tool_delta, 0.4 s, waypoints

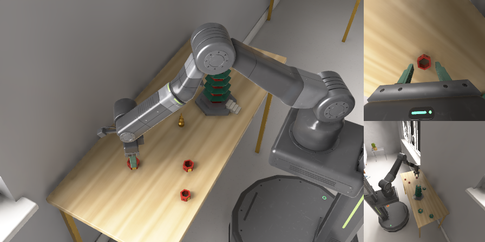R -172 1103 831, 0 100 0, -20 0 98, 57. Base. Camera 1852, 0 74 67, 100 0 0

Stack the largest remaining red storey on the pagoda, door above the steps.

R501499531
